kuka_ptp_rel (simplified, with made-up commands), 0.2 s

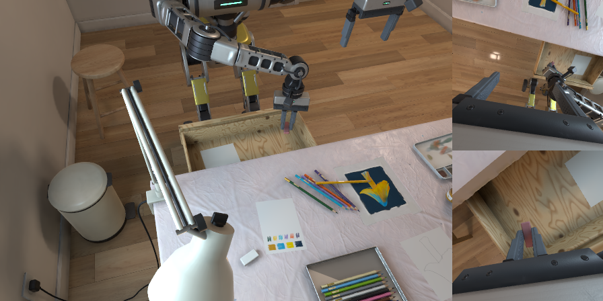R joints 94 -12 -109 67 86 -76 -79, 469 108 95, 25 -8 -97, -34 -94 0, 17. L joints 135 33 -117 63 -57 106 -154, 492 265 422, 0 0 -100, 0 -100 0, 110. Torso joints 241. Camera 1116 -276 893, -59 15 -79, 25 97 0

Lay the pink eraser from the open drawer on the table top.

R: PTP_REL {A1 3.96, A2 2.38, A3 1.81, A4 1.39, A5 2.85, A6 -2.03, A7 -2.19}
R: GRIP(11.8)
L: PTP_REL {A1 -0.02, A2 0.14, A3 -0.02, A4 0.28, A5 -0.03, A6 -0.16, A7 0.10}
SET_torso({t1 1.1})
